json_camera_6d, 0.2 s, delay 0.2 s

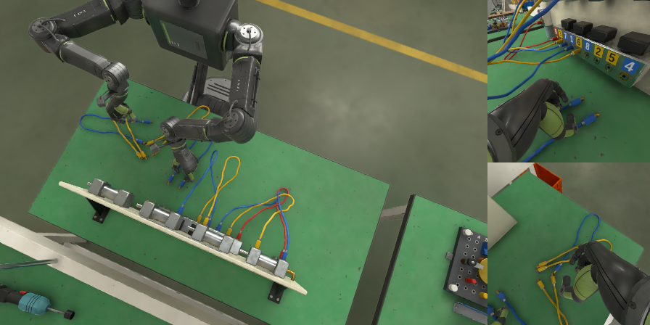R -437 -149 1197, 38 63 67, -88 2 48, 14, tips 17 26 107, 18 68 108, 6 44 74, -10 41 66, -21 39 59. L -250 57 1261, -32 58 75, -78 -61 15, 15, tips 17 -26 106, 17 -68 107, 6 -44 74, -10 -40 66, -22 -39 60. Base. Camera 2110, 0 -24 -97
{"right": {"position": [-0.437, -0.149, 1.197], "rotation": [-0.288, 0.777, -0.560, -0.877, 0.021, 0.480], "gripper": 0.014, "thumb": [0.017, 0.026, 0.107], "index": [0.018, 0.068, 0.108], "middle": [0.006, 0.044, 0.074], "ring": [-0.010, 0.041, 0.066], "little": [-0.021, 0.039, 0.059]}, "left": {"position": [-0.250, 0.057, 1.261], "rotation": [-0.546, 0.536, -0.644, -0.776, -0.613, 0.148], "gripper": 0.015, "thumb": [0.017, -0.026, 0.106], "index": [0.017, -0.068, 0.107], "middle": [0.006, -0.044, 0.074], "ring": [-0.010, -0.040, 0.066], "little": [-0.022, -0.039, 0.060]}, "base": [0.000, 0.000, 0.000]}

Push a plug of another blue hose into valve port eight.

{"right": {"position": [-0.515, -0.133, 1.177], "rotation": [-0.541, 0.676, -0.500, -0.771, -0.162, 0.616], "gripper": 0.015, "thumb": [0.017, 0.026, 0.107], "index": [0.018, 0.068, 0.108], "middle": [0.006, 0.044, 0.075], "ring": [-0.010, 0.040, 0.066], "little": [-0.021, 0.039, 0.059]}, "left": {"position": [-0.250, 0.057, 1.261], "rotation": [-0.546, 0.537, -0.643, -0.776, -0.613, 0.147], "gripper": 0.015, "thumb": [0.017, -0.026, 0.106], "index": [0.017, -0.068, 0.108], "middle": [0.006, -0.044, 0.073], "ring": [-0.010, -0.040, 0.066], "little": [-0.021, -0.039, 0.060]}, "base": [0.000, 0.000, 0.000]}
